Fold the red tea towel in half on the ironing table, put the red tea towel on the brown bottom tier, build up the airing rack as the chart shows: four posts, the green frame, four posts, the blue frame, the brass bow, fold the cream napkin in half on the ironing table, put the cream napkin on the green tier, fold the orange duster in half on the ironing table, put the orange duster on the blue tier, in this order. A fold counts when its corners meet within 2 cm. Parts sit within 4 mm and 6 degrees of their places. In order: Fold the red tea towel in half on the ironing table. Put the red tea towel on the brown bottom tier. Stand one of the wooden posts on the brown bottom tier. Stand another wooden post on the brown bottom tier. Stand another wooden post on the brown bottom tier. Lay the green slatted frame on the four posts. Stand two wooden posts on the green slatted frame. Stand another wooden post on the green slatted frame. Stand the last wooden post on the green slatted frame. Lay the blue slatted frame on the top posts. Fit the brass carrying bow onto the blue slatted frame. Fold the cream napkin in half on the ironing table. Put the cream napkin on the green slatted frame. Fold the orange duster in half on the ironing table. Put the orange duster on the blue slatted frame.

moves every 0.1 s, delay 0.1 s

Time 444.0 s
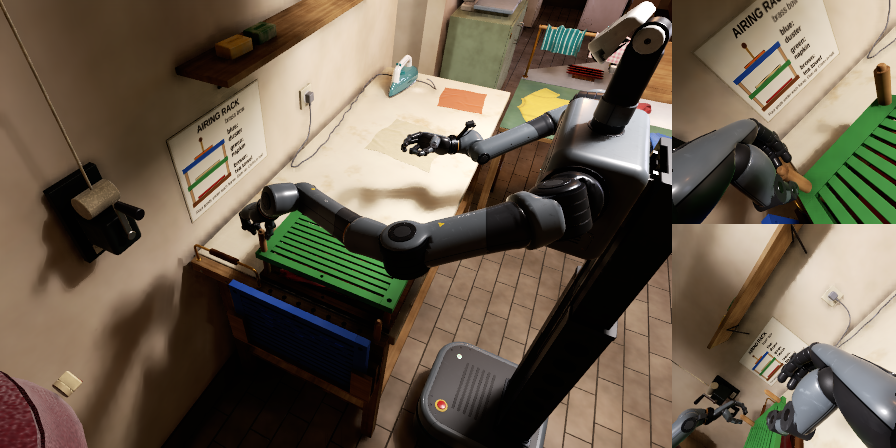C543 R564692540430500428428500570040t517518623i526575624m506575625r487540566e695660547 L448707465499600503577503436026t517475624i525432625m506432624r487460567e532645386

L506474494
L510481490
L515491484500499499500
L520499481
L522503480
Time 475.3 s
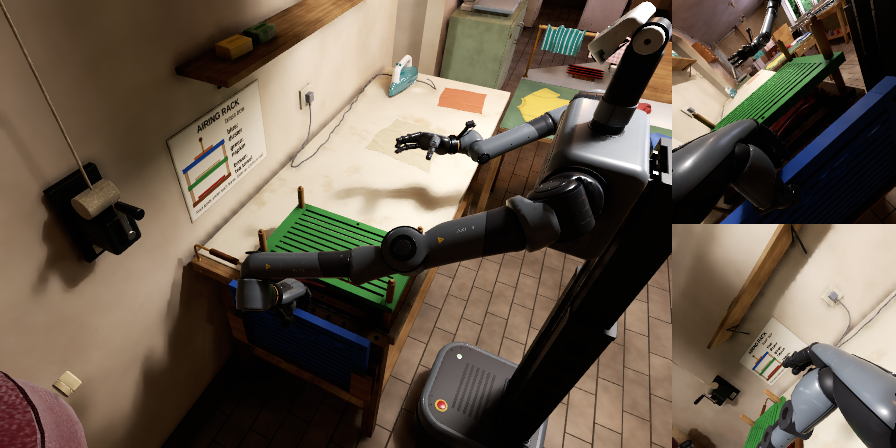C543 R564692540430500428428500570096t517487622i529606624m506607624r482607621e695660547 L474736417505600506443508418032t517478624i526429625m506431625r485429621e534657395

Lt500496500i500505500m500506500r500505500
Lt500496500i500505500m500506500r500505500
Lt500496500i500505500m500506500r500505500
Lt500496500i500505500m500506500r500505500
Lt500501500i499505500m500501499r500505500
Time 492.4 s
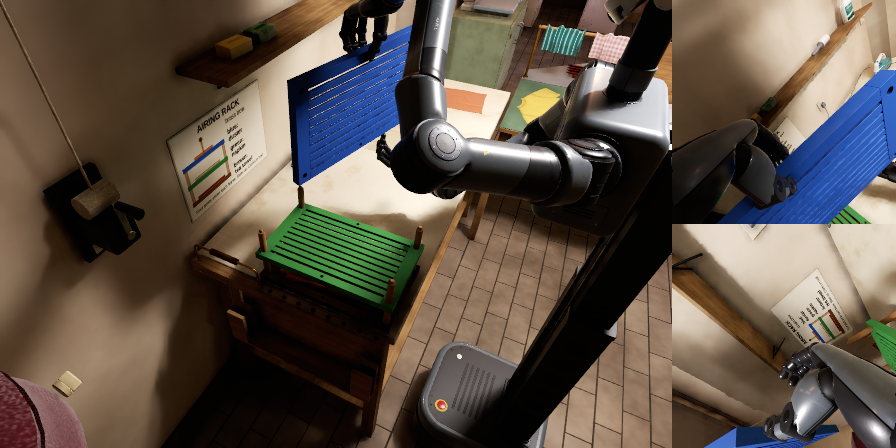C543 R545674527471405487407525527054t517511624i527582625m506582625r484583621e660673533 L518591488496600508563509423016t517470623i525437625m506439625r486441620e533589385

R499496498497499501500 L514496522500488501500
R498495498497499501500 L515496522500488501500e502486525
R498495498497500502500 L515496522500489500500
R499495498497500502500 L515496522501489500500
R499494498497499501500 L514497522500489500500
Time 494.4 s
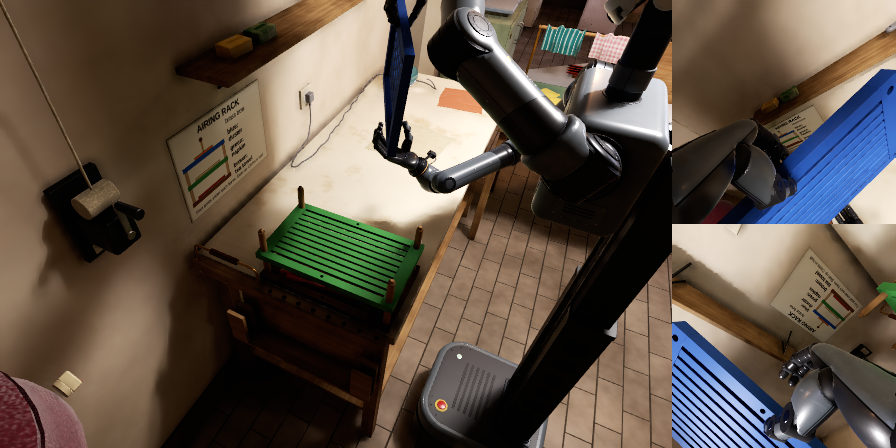C543 R542663526478403505405523519054t517511624i527582625m506582625r484583621e659675531 L542588526492600503597509480016t517470623i525437625m506439625r486441620e552568432

hold
hold
hold
R501500499
hold
R501499499
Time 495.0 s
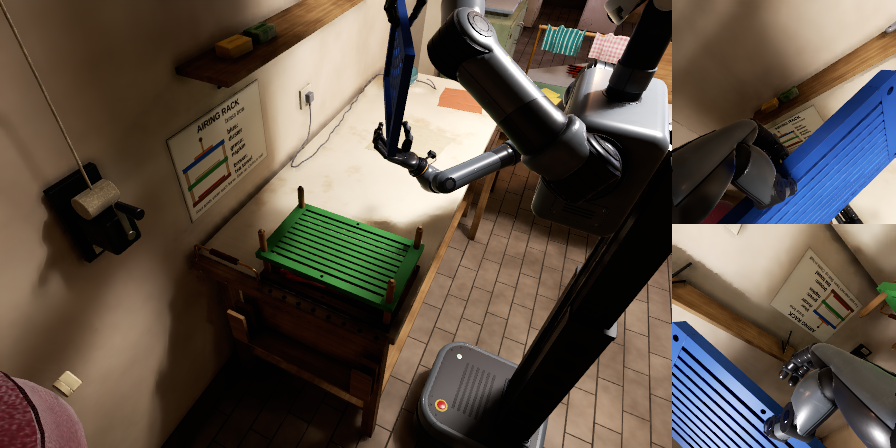C543 R542663525478403504405523519054t517511624i527582625m506582625r484583621e659675530 L542588526492600503597509479016t517470623i525437625m506439625r486441620e552568432

hold
hold
R498498500500499501500t500504500i500496500m500496500r500495500
R495495500501499502500
R492492500501498503500t500504500
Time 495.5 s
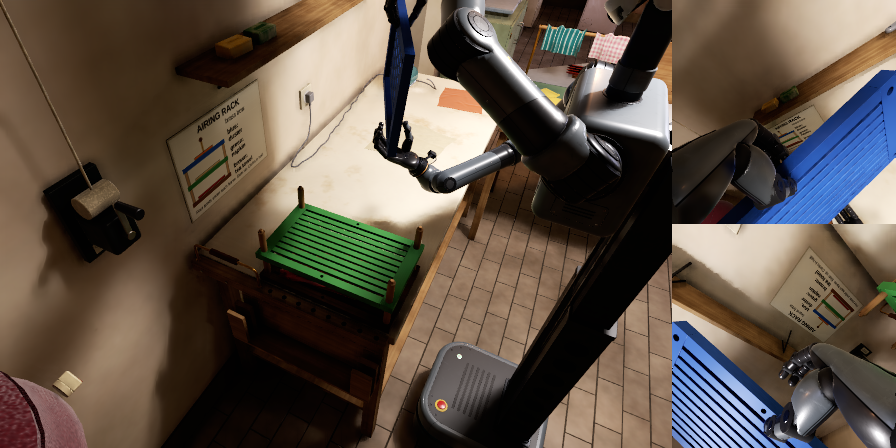C543 R542663525478402504404522519053t517511624i527581625m506582625r484582621e658675531 L542588526492600503597509479016t517470623i525437625m506439625r486441620e552568432

R491489500501498503500t500505499i500497500r500499500
R494487500502499503500t500501500i500499500
R497486500501499502500t500503500i500498500m500498500
R500485500t500499500i500501500m500499500
R501486500
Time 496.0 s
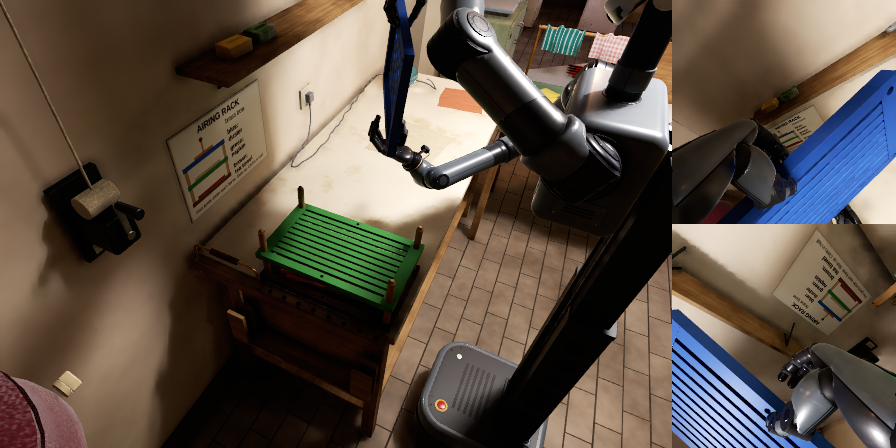C543 R539656526483401502403517517044t517517624i526577625m506577625r485578621e654674532 L542588526492600503597509479016t517470623i525437625m506439625r486441620e552568432

R502487499m500501500
R502489499
R501491499 Lt504474491r500503499
R501494499
hold
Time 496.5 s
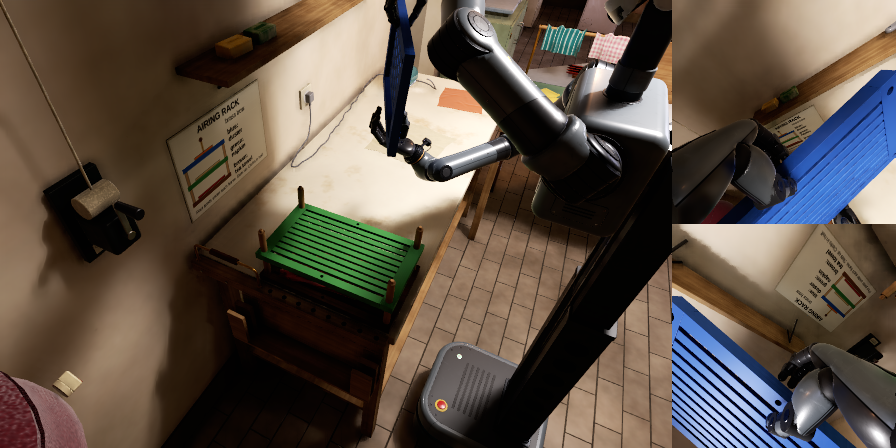C543 R539650525483401502403517517045t517516624i526578625m506578625r485578621e656673533 L542588526492600503597509479016t517470623i525437625m506439625r486441620e552568432

R501499500
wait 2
Rt500503500i500497500m500497500r500497500
Rt500505500i500495500m500495500r500495500
Rm500495500
Rt500504500i500495500m500495500r500495500
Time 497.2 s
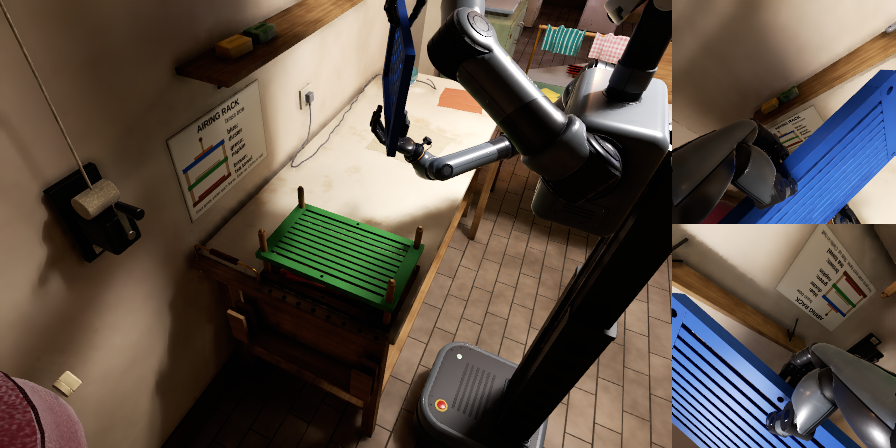C543 R539650526483401502403517517041t517518624i526576625m506576625r485576621e656673533 L542588526492600503597509479016t517471623i525437625m506439625r486441620e552568432

Rt500504500i500495500m500495500r500495500
Rt500504500i500495500m500495500r500495500
Rt500504500i500495500m500495500r500495500
Rt500504500i500495500m500495500r500495500
Rt500504500i500495500m500495500r500495500
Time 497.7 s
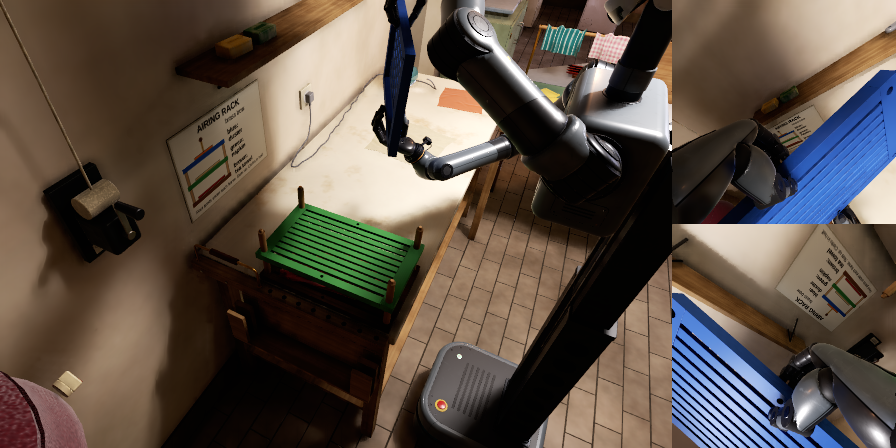C543 R539650526483401502403517517028t517524624i525568625m506568625r485568621e656673533 L542588526492600503597509479016t517471623i525437625m506439625r486441620e552568432

Rt500505500i499495500m500495500r500495500
Rt500504500i499494500m500495500r500495500
Rt500499500i500500499m500495500r500495500 L501499500500499501500
Rt500506498i500496498m500499499r500495500
Rt501518495i499491497m500497498
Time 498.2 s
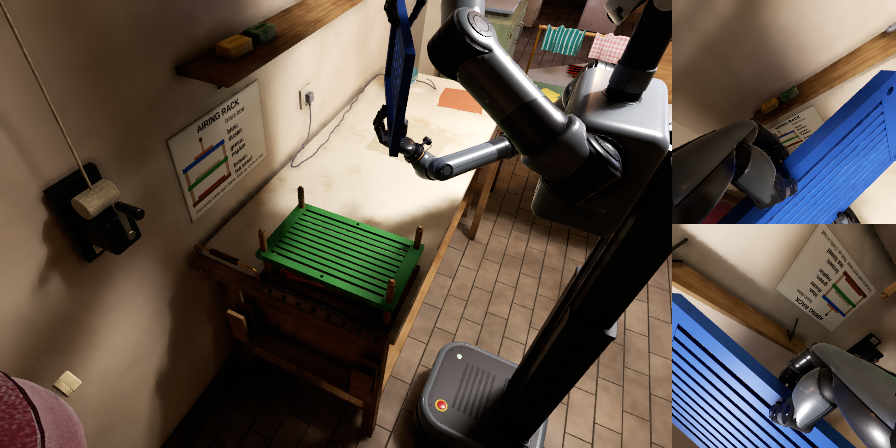C543 R539650526483401502403517517020t517526624i525564625m506561625r486560621e656673533 L542588526491600503598509480016t517470623i525437625m506439625r486441620e553568432

Rt503529490i499485495m500495497r500497499 L500498499
Rt503529489i499484495m500493497r500495498 L500498499
Rm500492497
Rt503527490i499483494
hold
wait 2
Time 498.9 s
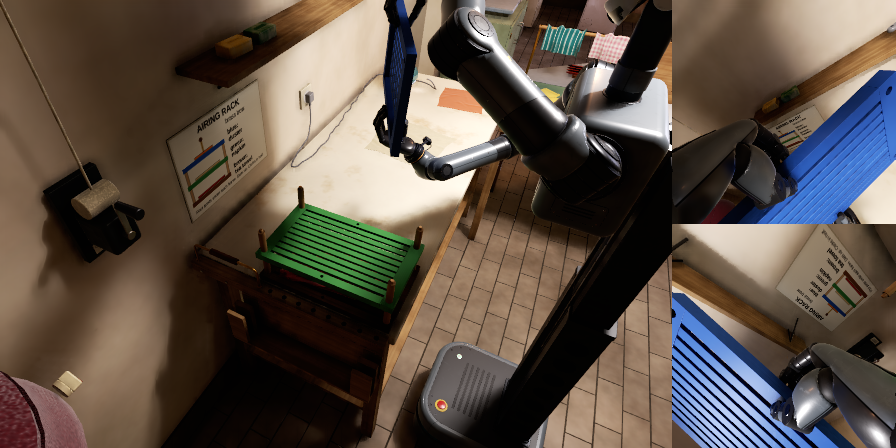C543 R539650526483401502403517517016t517529623i525563625m506562625r486560621e656673533 L542588526491600503598509480016t517470623i525437625m506439625r486441620e553568432

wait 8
Li499519492r500502500
hold
hold
hold
hold
R499500498501499499500e499496504 L497499498501500500500t503473490r500503499
R498500496501498498500 L493499495501499498500
R496501495501497497500 L489500492501498497500
R495501493501497496500 L485501490501497496500
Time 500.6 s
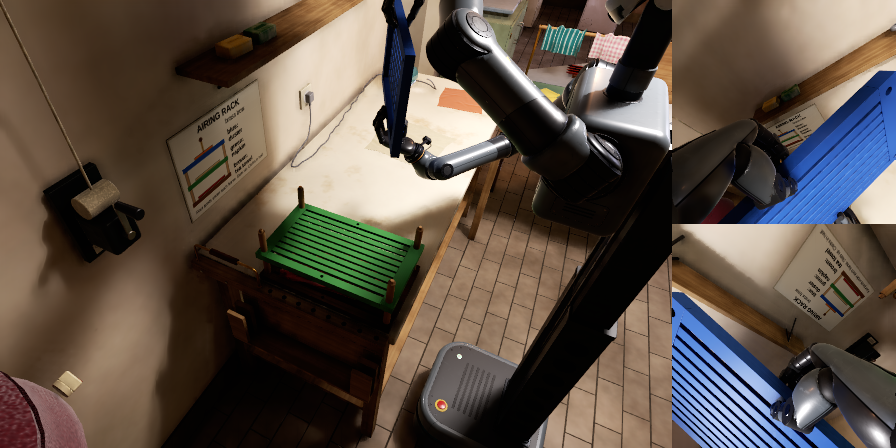C543 R538650524481402500403519514016t517529623i525563625m506562625r486560621e656672534 L539588524494600504598506482016t517470623i525437625m506439625r486441621e551569431

R494501491501496494500 L482501489502496495500
R494501490502495494500r500494497 L480502487502496495500
R494501490502495494500 L479503485502496495500
R494502490502496493500 L480504485501495494500
R495501490502496494500 L481504484501495494500
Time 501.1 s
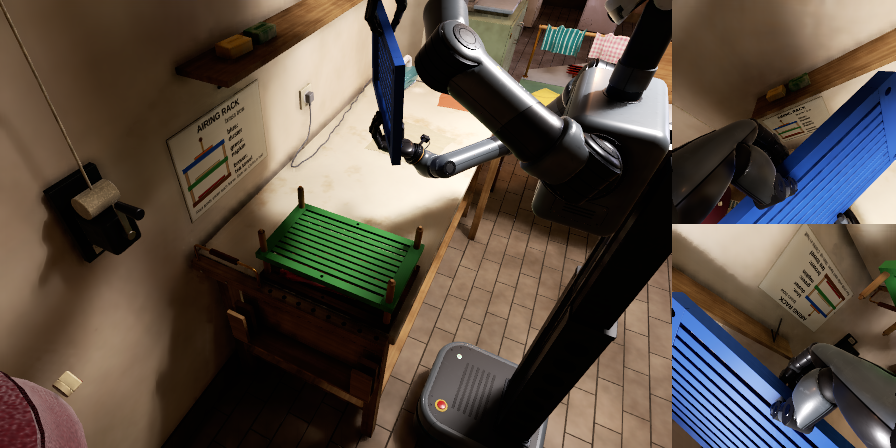C543 R534652519470405496405530508016t517529623i525563625m506562624r486560621e657671536 L529590518505600507599496490016t517470623i525437625m506439625r486441621e545572425

R496501490502495494500 L481504484502496494500
R495502489502495494500 L482505483502496494500
R495502489502495494500 L482505482502495495500
R495502489503495494500 L483505482502495495500e493504484
R496502489503495494500 L484506483502495495500e494503484
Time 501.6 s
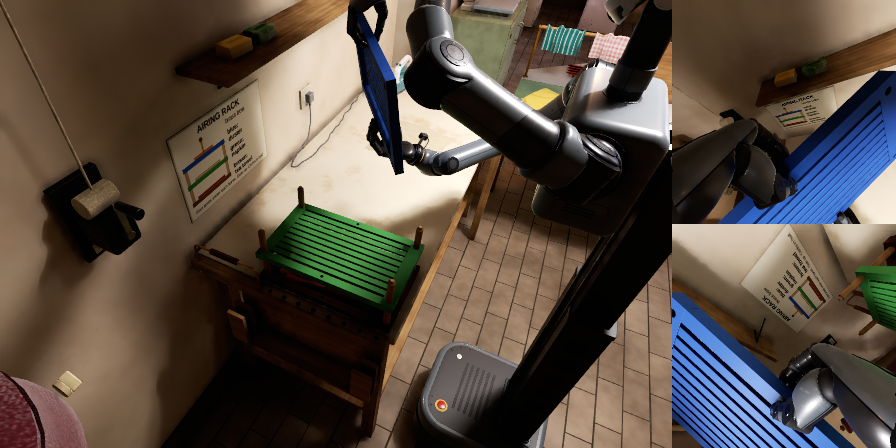C543 R531653514461408490408539501016t517529623i525563625m506562624r486560621e657670537 L519593510514598511599486498016t517470623i525437625m506439625r486441621e541575419

R497502489502495494500 L485506482502496495500
R498502490502495494500 L486507482503496495500
R497502490503495494500 L486508481503495494500
R497502489503495494500 L485508480502495494500
R497502489503495494500 L486508480502495495500
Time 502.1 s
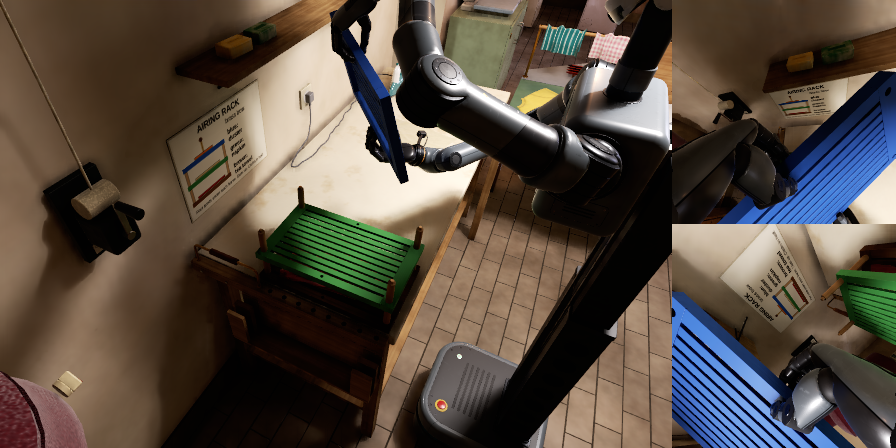C543 R529656508452414482414550494016t517529623i525563625m506562624r486560621e658668539 L510597499525595517596473507016t517470623i525437625m506439625r486441621e536579408

R497503489503495494500 L487509480503495495500
R497503490503495494500 L488509480503496495500
R498503490503495495500 L488509481503496495500
R498503491503495495500 L488510480503495495500e498505481
R498503491504495494500 L489511480503495495500
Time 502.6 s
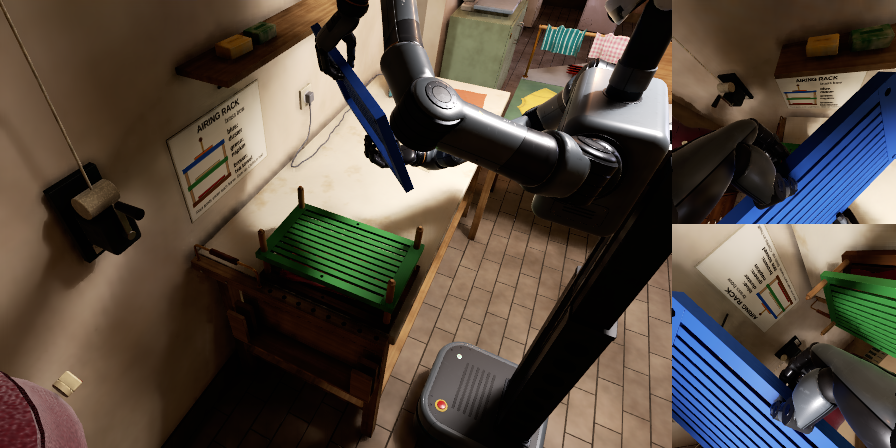C543 R527658502445420474420558489016t517529623i525563625m506562624r486560621e658668540 L504602490533591524592464513016t517470623i525437625m506439625r486441621e534583399

R498503491504495494500 L490510480503496495500
R498503490503495495500e499497502 L491510480503496495500
R498504491503495495500e498496503 L491512479503495495500
R498504491504495494500e498495505 L491513479503495495500
R498504491504495494500e494490511 L492513480503495495500
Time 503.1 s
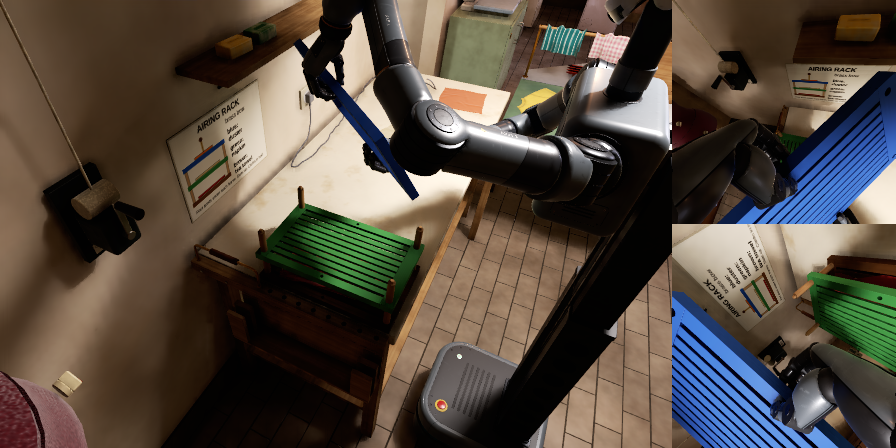C543 R525661497440428464427567486016t517529623i525563625m506562624r486560621e658667541 L498609479539586532587453518016t517470623i525437625m506439625r486441621e533586388

R499503492504495495500 L492513481504496495500
R499504492504495495500 L493514481504496495500
R498504493504495495500 L493514481503496495500
R498504493504495494500 L494515481503496495500
R499505493505495494500 L494516481504495495500
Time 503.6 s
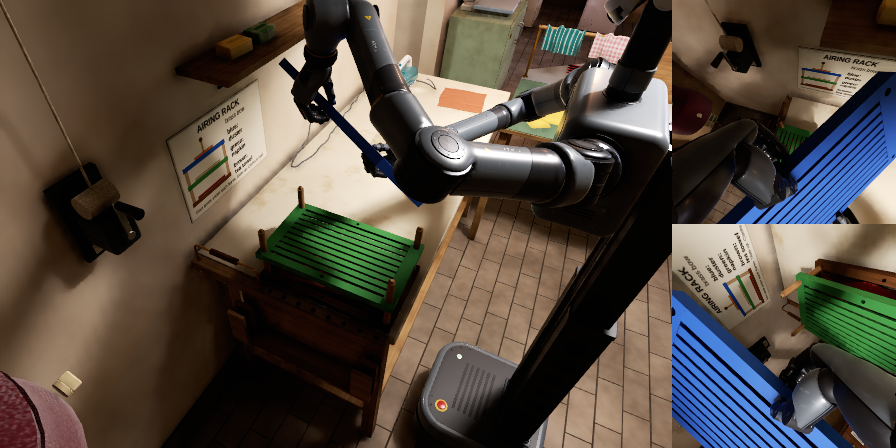C543 R524664492436438453437576485016t517529623i525563625m506562624r486560621e650654551 L493617468546578542579442522016t517470623i525437625m506439625r486441621e534592376

R499504494505495495500 L494516481504495495500
R499504494505495494500 L495516481504496495500
R499505494505495494500 L495516482504496496500
R498505495505495495500 L495517483504495496500
R498505496505495494500 L496518483505495495500t502474490r500503499
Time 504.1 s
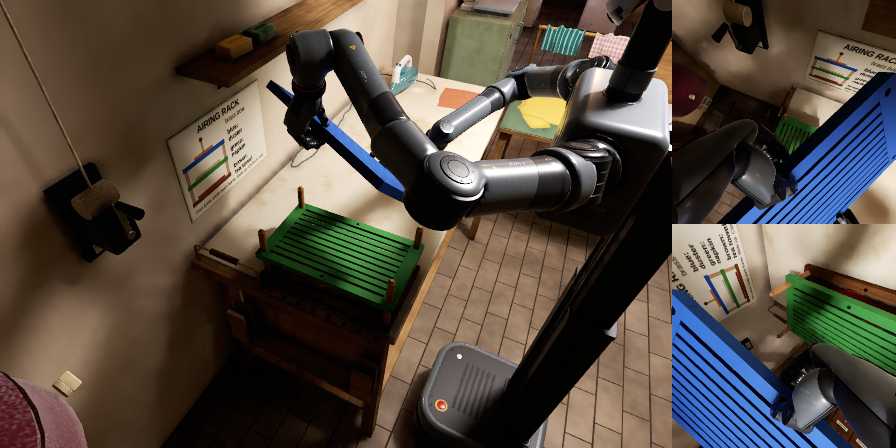C543 R523668489435449443446583487016t517529623i525563625m506562624r486560621e642641557 L489626458549570552570433524016t517470623i525437625m506439625r486441621e537596366

R498505496505495494500 L496519483505496495500
R498505497505495494500 L496519484505496495500
R499505497505495494500 L497520485505495494500e506503488
R499505497506495494500 L497520485505495495500e507501488
R499505498506496494500 L498520486505496495500
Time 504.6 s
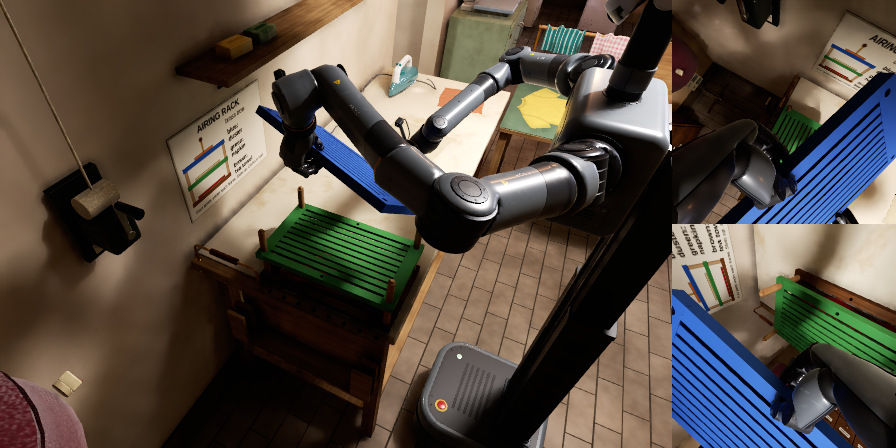C543 R522672487436462433457590491016t517529623i525563625m506562625r486560621e634628559 L487637450551559563560423522016t517470623i525437625m506439625r486441621e541599358

R498505500506496494500 L498521487505496495500
R498505500506495494500 L498522488505496494500
R498505500506495493500 L498522489506495494500
R498504501506495493500 L498523489506495494500
R498503502507495493500 L499523490506496494500
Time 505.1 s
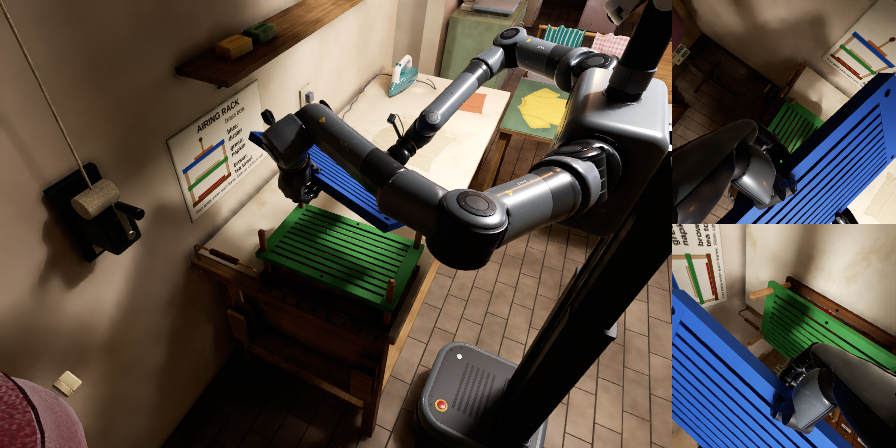C543 R521675487437476426468595497016t517529623i525563625m506562625r486560621e628618559 L486648445552546572550415518016t517470623i525437625m506439625r486441621e543601354

R499504502507496493500 L500522492506496494500
R499503504506496494500 L501522493505496494500
R499503505506496494500 L502522495505496494500
R499502505507496493500 L502521496506496494500
R499501506507496493500 L502521497506496494500
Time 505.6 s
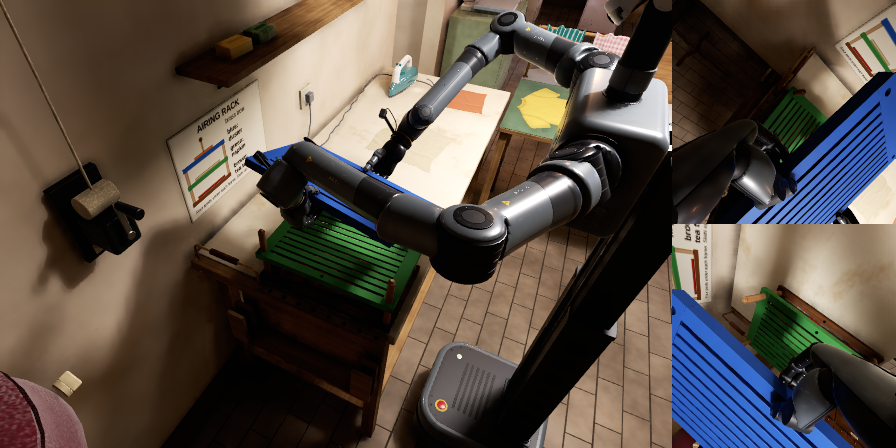C543 R520678489442494419481598507016t517529623i525563625m506562625r486560621e620604555 L486661441552530580536407511016t517470623i525437625m506439625r486441621e544607352

R499501505506496493500 L503521497506496494500
R499500505506496493500 L503520498506496494500
R501498507507496493500 L505519500506496494500
R502497509507496493500 L506518502505496494500
R501498509506496493500 L507517503505497494500
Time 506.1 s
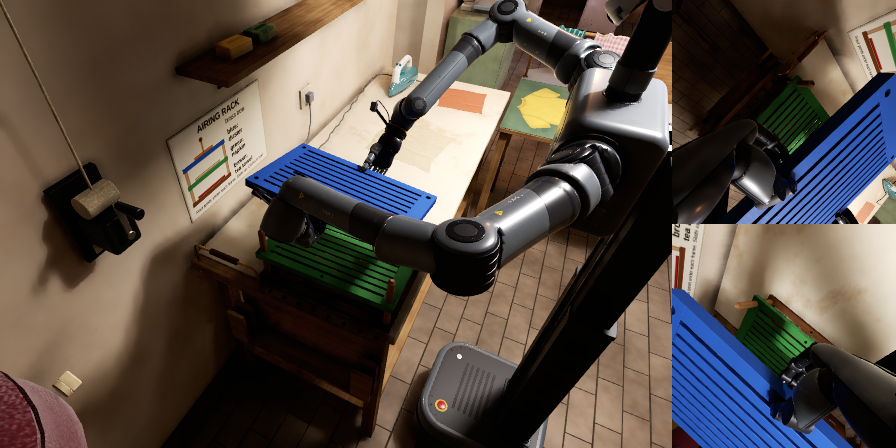C543 R520678493448511415493598517016t517529623i525563625m506562625r486560621e616595551 L488672441548514586524403502016t517470623i525437625m506439625r486441621e544613352

R501500507506496494500 L506518503506497494500
R499506502504497495500 L503520499504497495500e499509502
R497513497503498497500 L500522495502498498500e499509503
R496519493 L497522493e497510505
R496521492 L496522492500500500500
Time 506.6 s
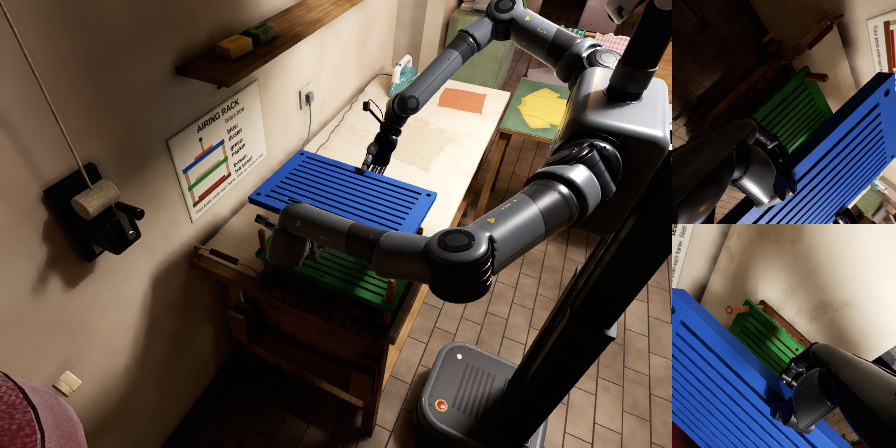C543 R519682494453520414499597523016t517529623i525563625m506562625r486560621e613594549 L489682441546505589516401497016t517470623i525437625m506439625r486441621e543618353

R499522494 L498520495
R500518498 L500519498
R501517500t502526491i499484495m500491496 L501517500
R501513500 L501514500
R501509500 L501510500
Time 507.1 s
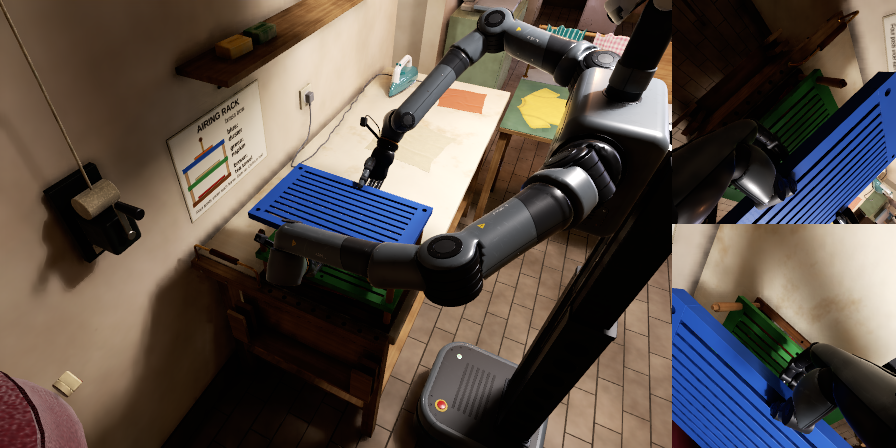C543 R518694492453520414499597523016t517529623i525563625m506562625r486560621e609602547 L488693439546504589516401496016t517470623i525437625m506439625r486441621e542625356

R501506500 L501506500t503475491m500506498
L500502500
hold
hold
L501499500
hold
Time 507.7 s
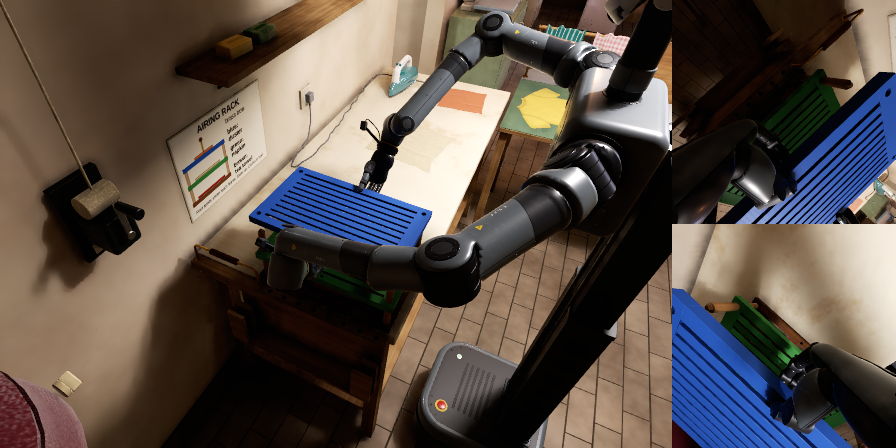C543 R518696492452520414499597524016t517529623i525563625m506562625r486560621e608604547 L488695439546505589516401497016t517470623i525437625m506439625r486441621e542627357

R500501500 L501501500
R500502500 L501502500500499500500
R500504500500499499500 L501504500
R500505501 L501505500500499500500
R500507501500499499500 L502507500499499499500
R499508501500498499500 L502508500499498499500
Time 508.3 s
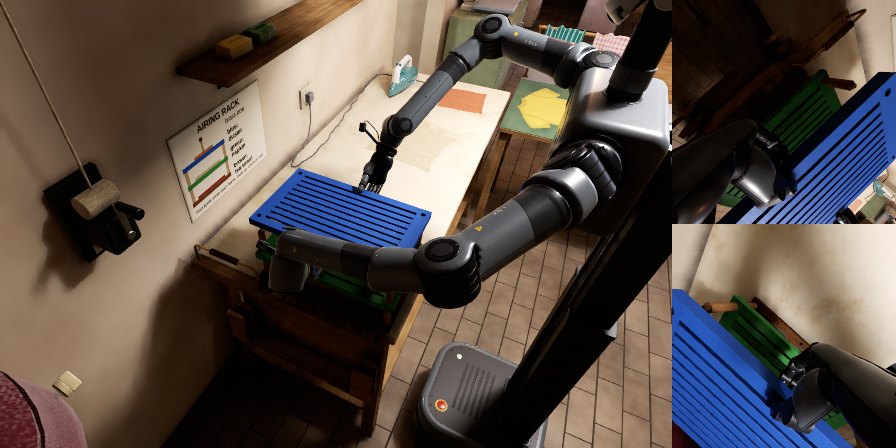C543 R518698492453520414500597523016t517529623i525563625m506561625r486560621e608607547 L488698439545504589516401497016t517470623i525437625m506439625r486441621e542628357

R500507501 L501508500
R500507500 L501507500
R500506500 L500506500
R501505499 L500505500
R501503500 L501503500
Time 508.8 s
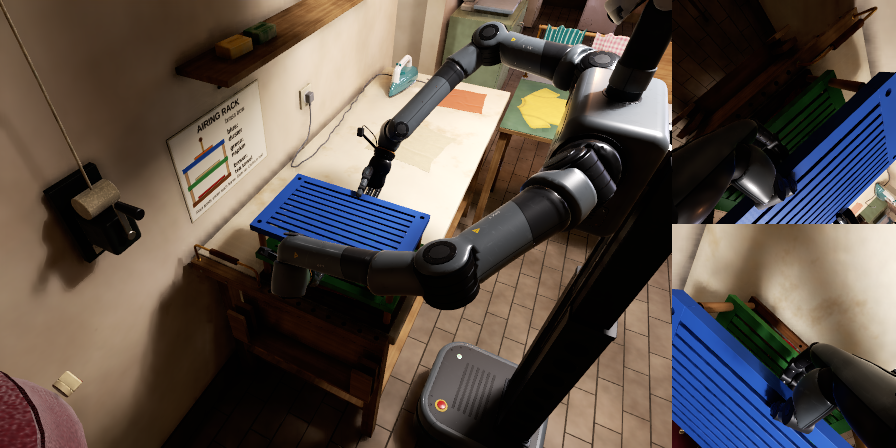C543 R517702493455521413500597523016t517529623i525563625m506561625r486560621e607612547 L488702439544504590515401497016t517470623i525437625m506439625r486441621e542630359

R501502500 L501501500
hold
hold
hold
L500500500
hold
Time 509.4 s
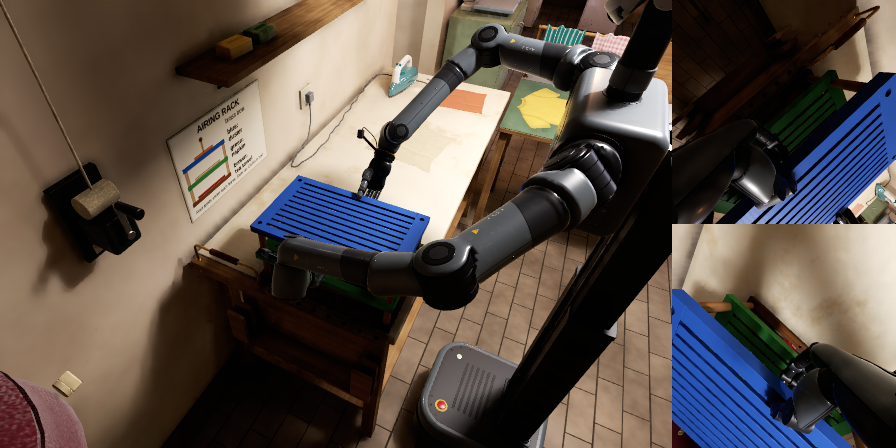C543 R517703493454521413500597523016t517529623i525563625m506561625r486560621e607612546 L488703439544504590515401497016t517470623i525437625m506439625r486441621e542631359

R501500499 L499500501500501500500
R501501499500501500500 L500501500
hold
R501501500 L501501500
L501501501
